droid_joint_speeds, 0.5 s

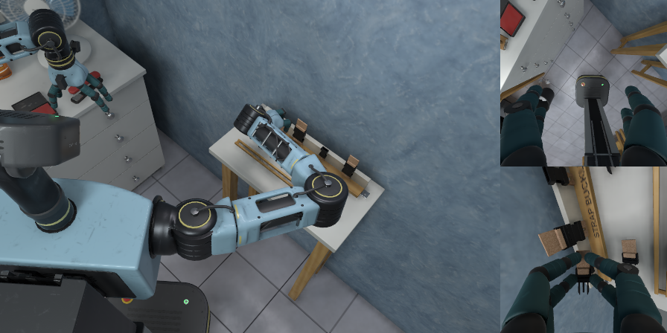R joints 79 75 -92 114 39 -75 -76, 531 -424 107, 52 -43 -74, -38 66 -65, 3, tips 19 -10 129, 19 9 129, -19 16 131, -19 -17 131. L joints 115 37 -95 101 -69 96 -26, 443 117 268, 0 0 -100, 0 -100 0, 112, tips 19 66 131, 19 -66 131, -19 -66 131, -19 66 131. Torso joints 712. Base. Camera -208 -321 1043, 53 -2 -85, 5 -100 5

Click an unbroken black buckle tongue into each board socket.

[-0.25, 0.37, -0.25, 0.18, -1.28, 0.10, -0.93, 1.00, 0.000, 0.000, 0.000, 0.000, 0.000, 0.000, 0.000, 0.000, 0.000, 0.000, 0.000, 0.000, 0.00, 0.00, 0.00, 0.00, 0.00, 0.00, 0.00, 0.00, 0.000, 0.000, 0.000, 0.000, 0.000, 0.000, 0.000, 0.000, 0.000, 0.000, 0.000, 0.000, 0.000, 0.000, 0.000, 0.000]
